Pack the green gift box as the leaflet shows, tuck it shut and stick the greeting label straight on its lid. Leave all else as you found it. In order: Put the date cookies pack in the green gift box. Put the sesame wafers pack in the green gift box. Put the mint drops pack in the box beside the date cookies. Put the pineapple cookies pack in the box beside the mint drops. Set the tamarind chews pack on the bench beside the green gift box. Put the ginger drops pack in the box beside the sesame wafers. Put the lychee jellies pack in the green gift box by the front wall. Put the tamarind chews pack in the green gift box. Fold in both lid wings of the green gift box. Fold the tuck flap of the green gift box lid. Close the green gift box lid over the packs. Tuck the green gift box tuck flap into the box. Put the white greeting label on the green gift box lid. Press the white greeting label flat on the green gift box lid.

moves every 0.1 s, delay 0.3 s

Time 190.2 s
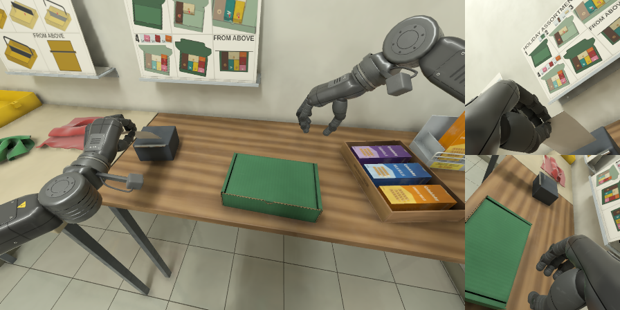C543 R549573349503600506408500539031t515524624i521570625m504570625r488570621l472573609e605544273 L429576354499554584501584446000t515456622i521445625m504444624r487446621l472445609e366572252 E511534

hold
L517497499502501500500
L535495499503503500500
L554495497505505500500e532558529
L563495494506506501500e540555533
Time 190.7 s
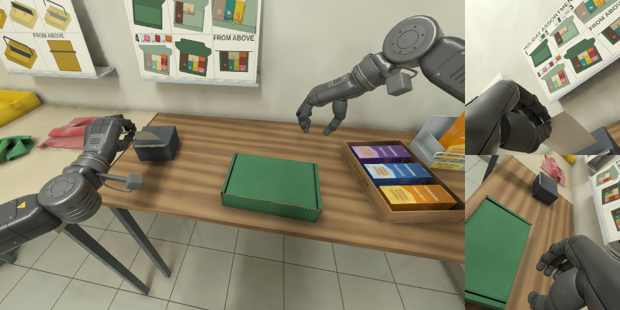C543 R549573349503600506408500539031t515524624i521570625m504570625r488570621l472573609e605544273 L430576354500554584500584446000t515456622i521445625m504444624r487446621l472445609e366575253 E511534

L568497490506506500500e547552534
L569499487506506500500e552548531
L568500483506505499500e554542526
L566500480506505499500e555537520
L566501477506506499500e556533516
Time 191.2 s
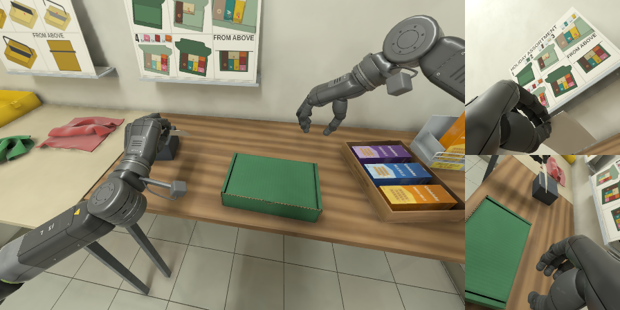C543 R548573349503600506408500539031t515524624i521570625m504570625r488570621l472573609e604544273 L460574351507546589496589454000t515456622i521445625m504444624r487446621l472445609e386601268 E511534

L565502475505505500500e556529511
L563503473505505499500e556526507
L562502471505505499500e555522503
L561505469504505499500e554520499
L559505469504504499500e551515496
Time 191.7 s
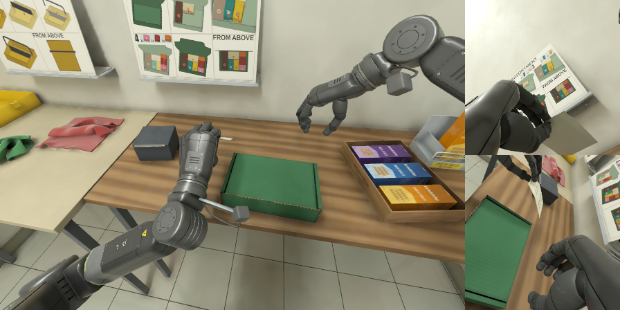C543 R548573349503600506408500539031t515524624i521570625m504570625r488570621l472573609e604544273 L492575341515538592494593463000t515456622i521445625m504444624r487446621l472445609e414617275 E511534

L550506473504504499500e541511494
L538505479e530507494
L520504488501502500500e516504497
L507501495
hold
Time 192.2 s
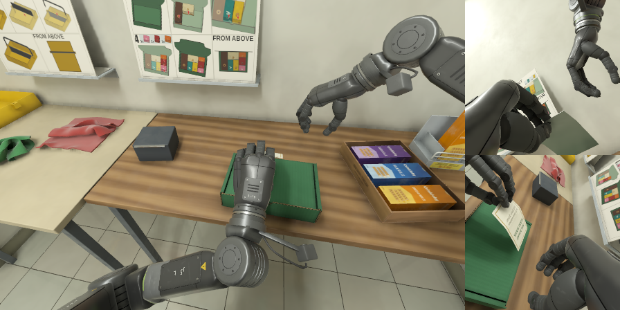C543 R548573349502600506408500539031t515524624i521570625m504570625r488570621l472573609e604544273 L518578328521531593493595470000t515456622i521445625m504444624r487446621l472445609e436624274 E511534

hold
hold
hold
hold
L498499499
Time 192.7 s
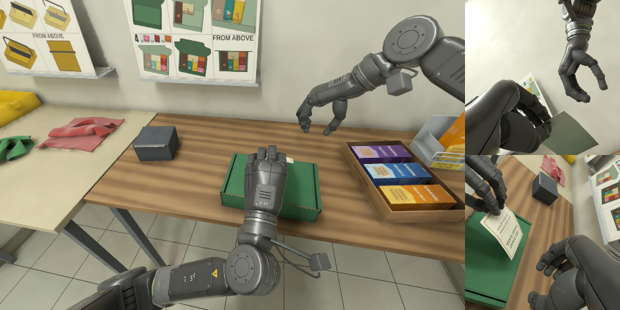C543 R548573349502600506408500539031t515524624i521570625m504570625r488570621l472573609e604544273 L520578327522531593492595470000t515456622i521445625m504444624r487446621l472445609e438625273 E511534

hold
L498499499
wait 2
R490503498 L499505500
R481507498 L499512501501500499500
R475509497 L499516501
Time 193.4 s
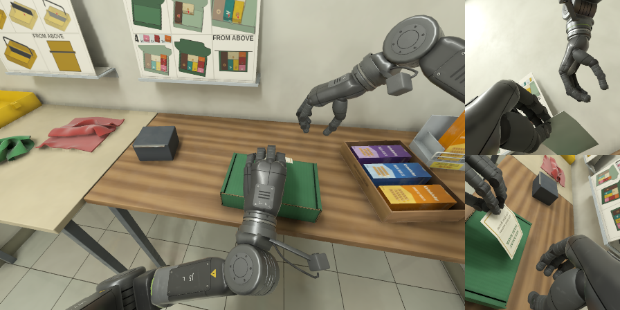C543 R548573349502600506408500539031t515524624i521570625m504570625r488570621l472573609e604544273 L520578327522531593492595470000t515456622i521445625m504444624r487446621l472445609e437625273 E511534

R475509497 L499515501
R475510497 L499515502
R476513497 L500515502
R478515497e494503505 L500515500
R480517496 L499514497
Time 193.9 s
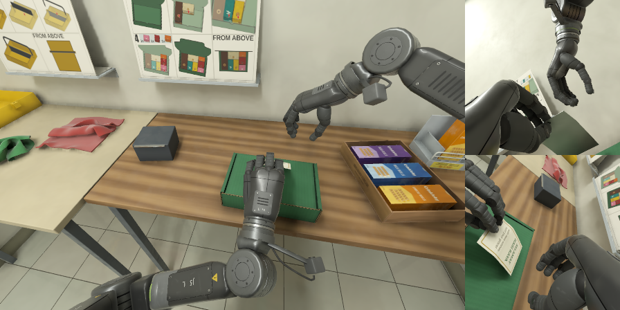C543 R538577348503600506408500539031t515524624i521570625m504570625r488570621l472573609e601546276 L520585328522530593493595471000t515456622i521445625m504444624r487446621l472445609e434626271 E511534

R481518496 L498514495
R482520495 L498514494e494501495
R483520496 L498514494e495501496
R484519496 L498513495i500505498m500501500e495501496
R489512497 L499509497
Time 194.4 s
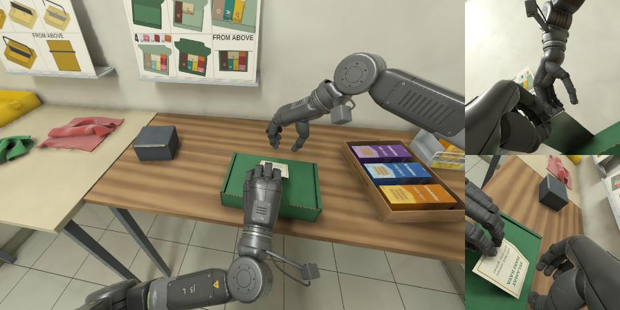C543 R529586347503600506408500539031t515524624i521570625m504570625r488570621l472573609e599549278 L519593327522530593493595470000t515456622i521445625m504444624r487446621l472445609e432627268 E511534

hold
hold
L500499499
hold
hold
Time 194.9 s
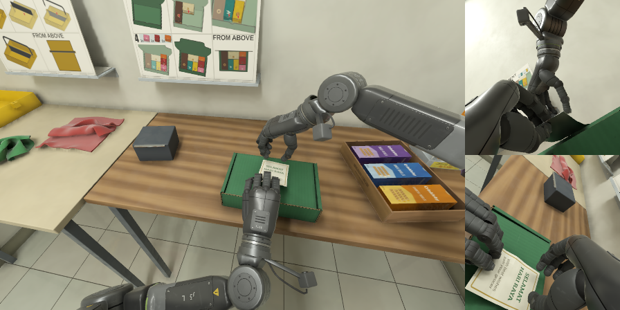C543 R524592346503600506408500539031t515524624i521570625m504570625r488570621l472573609e598551279 L519596326522530593493595471000t515456622i521445624m504443625r487446621l472445609e431628266 E511534

hold
R499499500
hold
hold
hold
L500499499500498500500
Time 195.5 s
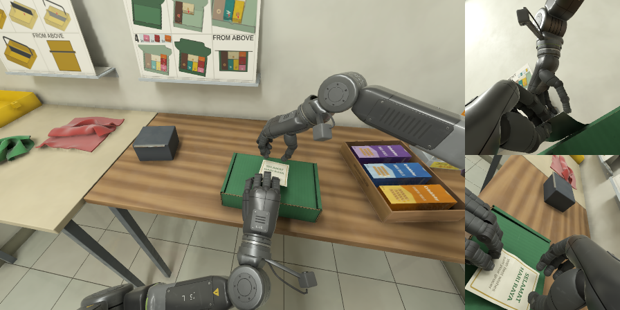C543 R524592346502600506408500539031t515524624i521570625m504570625r488570621l472573609e598551279 L519597326522530593493595470000t515456622i521445624m504443625r487446621l472445609e431628266 E511534

L501499499500496500500
L502499499499495500500
L502499499499494500500
L502499498500494500500
L501499498500495500500
L501499499500497500500
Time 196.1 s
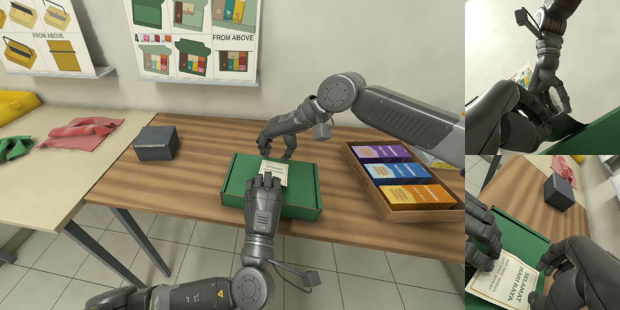C543 R524592346503600506408500539031t515524624i521570625m504570625r488570621l472573609e597551279 L520596326517531593495595469000t515456622i521445624m504443625r487446621l472445609e435629265 E511534

hold
hold
L499499499
hold
R499505498
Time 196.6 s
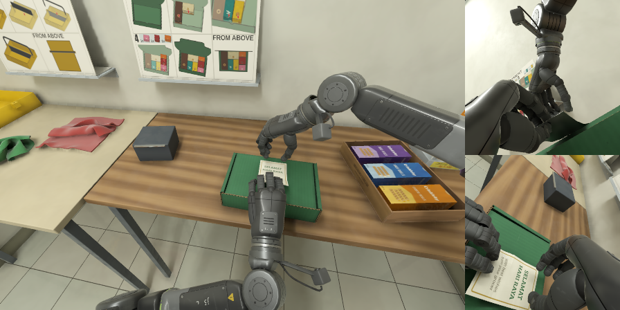C543 R524592346502600506408500539031t515524624i521570625m504570625r488570621l472573609e597551279 L520597325511531594496595469000t515456622i521445624m504443625r487446621l472445609e438629264 E511534

R499517497 L499499499
R499524496
R499522497
R499513499501500500500 L499499499
R499505499
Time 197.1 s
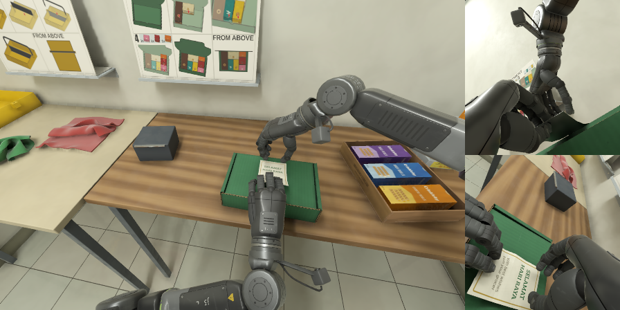C543 R524596346503600506408500539031t515524624i521570625m504570625r488570621l472573609e598554279 L520597325512531594496595469000t515456622i521445624m504443625r487446621l472445609e438630264 E511534

R500502499
Ri500500501 Lt501493497i499505498m500502499l500501500
L500497500t500496499i499502499m500501500
L500494501t500501500i501500500m500499500l500499500
L499492501i501499500r500499500
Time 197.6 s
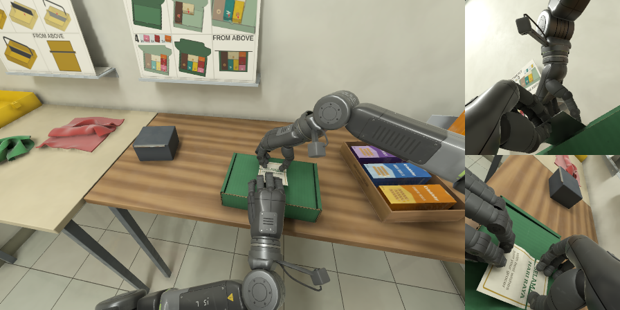C543 R524600346502600507408499539031t515524624i521570625m504570625r488570621l472573609e598556279 L520597325512531594496595469000t515456622i521445624m504443625r487446621l472445609e438630264 E511534

Ri500502500 Lt500502500i500499500m500498500r500498500l500497500
Lt500502500i500497500m500497500r500497500l500497500
Lt500502500i500497500m500497500r500496500l500496500
L500499500496500501500t500503500m500497500
L500499501489500502500
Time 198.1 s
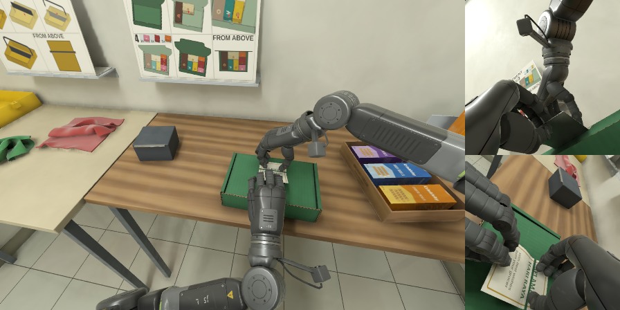C543 R524600346502600507408499539031t515524624i521569625m504570625r488570621l472573609e598556278 L520595326512531594496595469001t516459623i521444624m504442625r487444621l472444609e438629265 E511534

R500502499500500499500i499502501 L500499502482500502500r500499500e513500499
L500499503479500502500
L500499503479500502500t499501499
R500502500 L500500503479500503500
L500500503479500503500
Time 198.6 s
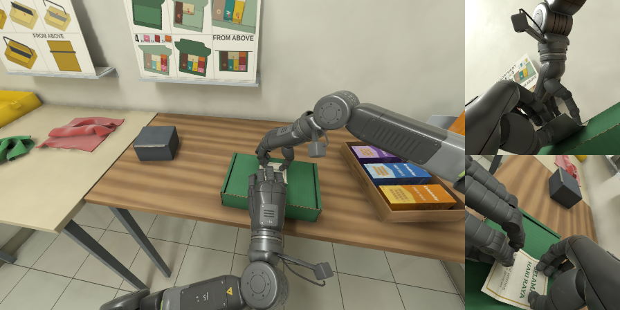C543 R524600346502600507408499539031t515524624i521569625m504570625r488570621l472573609e598556279 L520596327511546588494589454007t516462623i522441624m504438625r487441621l472440609e443629265 E511534

Ri500502501 L499499504479500503500e526494508
L499500504479500502500t500500501e523490516
Ri500503500 L500500504479500502500e517484526
L500501504479500502500e512479532
Ri501503500 L500501505479500503500e509476535
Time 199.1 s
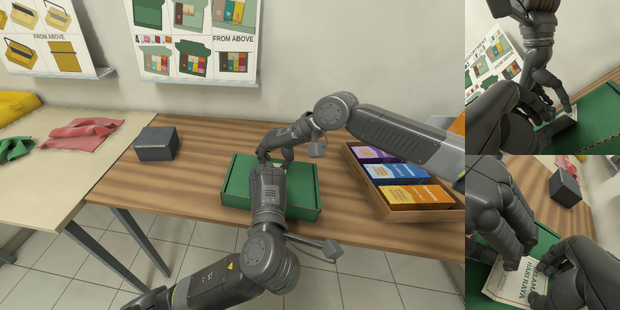C543 R524600346502600507408499539031t515524624i521569626m504570625r488570621l472573609e598556279 L520597328508575566491566426007t515462622i522441624m504438625r487441621l472440609e455627268 E511534

L498502501483500503500e505480528
L497501494490500502500t500503502e500488517
L495500488e496495508
L495498485e495497505
L489495488499503500500t500503500i500498500r500497500l500495500e489498506
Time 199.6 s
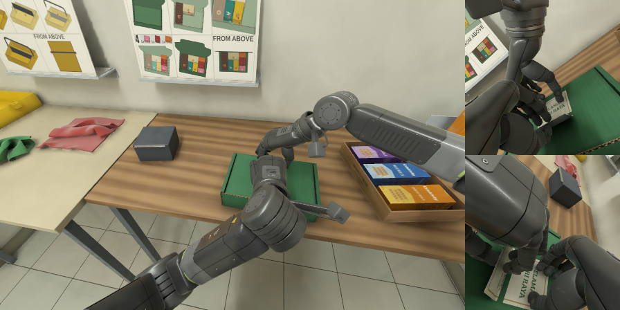C543 R524600346502600507408499539031t515524624i521570625m504570625r488570621l472573609e598556279 L520598328505592539488539409006t515461622i522441624m504438625r487441621l472440609e458618281 E511534

L478491497498508500500t500504500e478499507
Ri500502501 L465487509497513501500t500504501i499498501e464497509
L458485519497517501500t500503501e448490516
L453483524496520501500e441485517
L452482525496521501500t500501500i500499500
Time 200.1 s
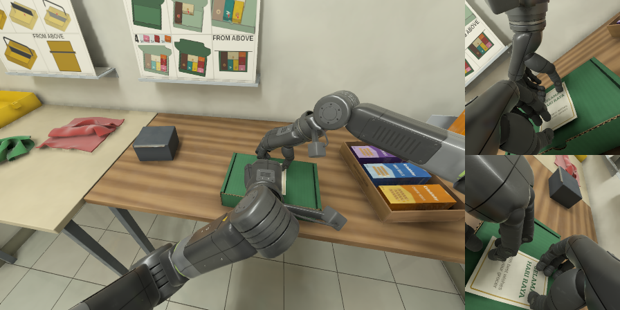C543 R524600346502600507408499539031t515524624i521570625m504570625r488570621l472573609e598556278 L514596324507593536482536409012t515466624i522439624m504438625r487438621l472436609e450617284 E511534

Ri499503501 L453481525496521501500t500501500
L454482525496521501500
L463485520497517501500
Ri500504500 L480491510
hold
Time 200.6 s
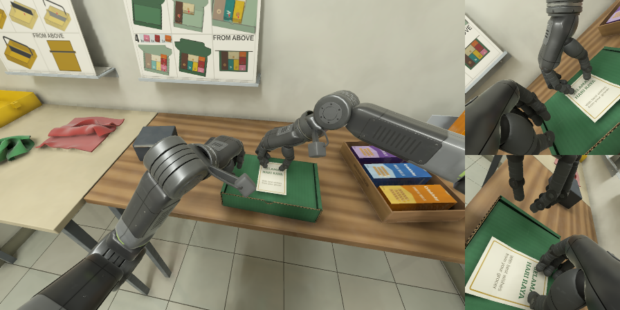C543 R524600345502600507408499539031t515524624i521569626m504570625r488570621l472573609e599556278 L492589335515596526451530418015t515468624i521438625m504438625r487438621l472436609e425610289 E511534

hold
L501499499500500500500
Ri500504501
hold
Ri501504501
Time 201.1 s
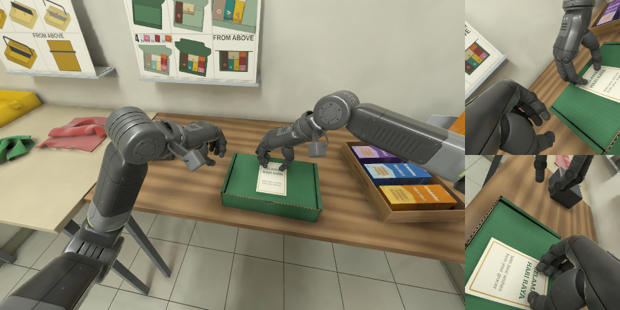C543 R524600345502600507408499539031t515524624i521569625m504570625r488570621l472573609e599556278 L485586339517596522442528423015t515468624i521438625m504438625r487438621l472436609e420608289 E511534

hold
Ri501505501 L501500499
hold
L501499499
Ri500505501
hold
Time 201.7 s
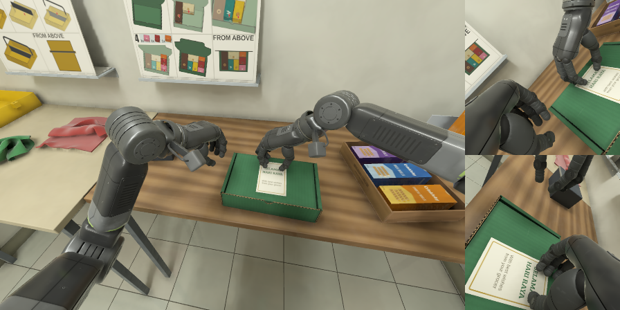C543 R524600346502600507408499539031t515524624i521569625m504570625r488570621l472573609e599556278 L485586339517596522442528423015t515468624i521438625m504438625r487438621l472436609e420608289 E511534

hold
R501501503
R501501507
R502502510
R503503508
R502503499
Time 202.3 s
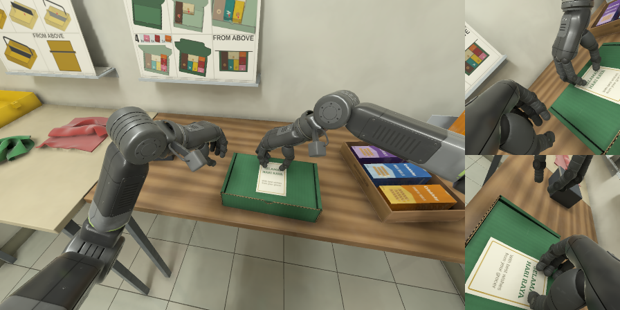C543 R524600347502600507408499539032t515524624i521571626m504570625r488570621l472573609e598556279 L485586339517596522442528423015t515468624i521438625m504438625r487438621l472436609e421608290 E511534

R499503490i499502500e505497497
R497504483
R496504480i500499500 L500499499
R496504479
R497503480t500503500m500499500
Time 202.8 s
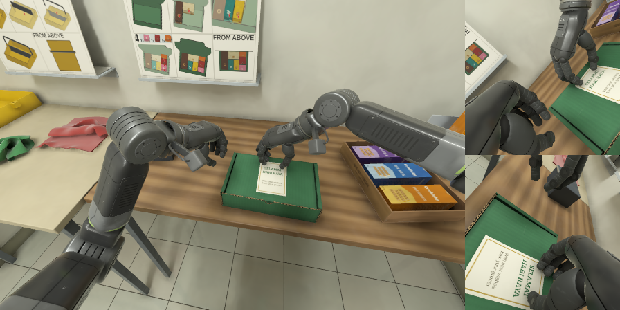C543 R524600346502600507408499540033t515524624i520573625m504570625r488570621l472573609e599555278 L485586339517596522442528423015t515468624i521438625m504438625r487438621l472435609e421608289 E511534

R496503480t500507498i501496499m500498499
R497504480t500507499
R496503480t500497500i501498500m500501500
R497503480
R496503480
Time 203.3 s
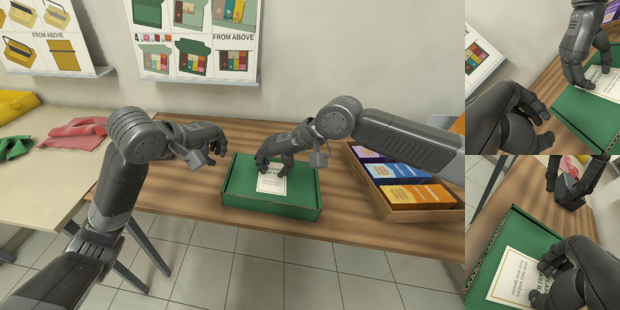C543 R522600337502600507408499540025t515529623i520570625m504569625r488570621l472573609e603555275 L485586339517596522442528423015t515468624i521438625m504438625r487438621l472435609e421608289 E511534

R496503480i501501501e504496496
R496503480t500498501
R497504481
R498504486t500500501i501502501
R499504493
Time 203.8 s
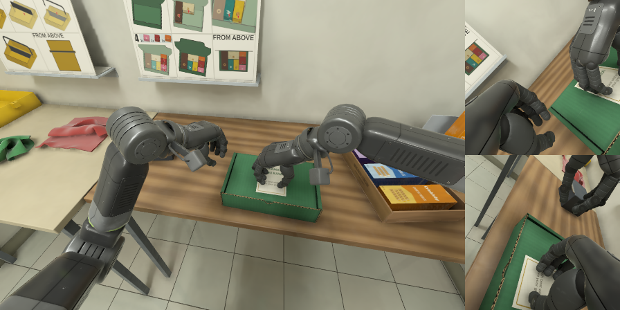C543 R520601329502600508408499540031t515524624i521569625m504570625r488570621l472573609e606554273 L485586339517596522442528423015t515468624i521438625m504438625r487438621l472435609e421608289 E511534

hold
hold
R500492498t502500499 L493493500501501499500t500503500i500498500m500497500r500497501l500497500
R503480498500501500500t502499499i501504500m500502500r500502500l500502500 L486487500502502499500
R519469497503507504500t501496500i500505500m500503500r500504500l500503500 L479481500503503498500t500508500i500492500m500492500r500492500l500492500
R539467494504514508500t500498500i499502499m500502500r500503500 L475479500503504498500t500502500i500498500m500498500r500498500l500498500
